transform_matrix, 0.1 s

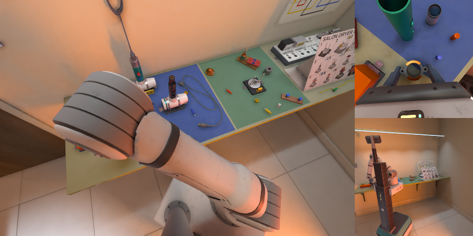R 74 480 19, 34 1 -94, 2 -100 0, 69. Base. Head 28 63. Camera -21 180 739, 40 21 -89, 47 -88 0
matrix: 0.939 0.016 0.345 0.074 0.014 -1.000 0.007 0.480 0.345 -0.002 -0.939 0.019; gripper: 0.069
base: 0.000 0.000 0.000
head: 0.484 1.099

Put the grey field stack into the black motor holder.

matrix: 0.938 0.025 0.345 0.078 0.023 -1.000 0.010 0.477 0.345 -0.001 -0.939 0.041; gripper: 0.060
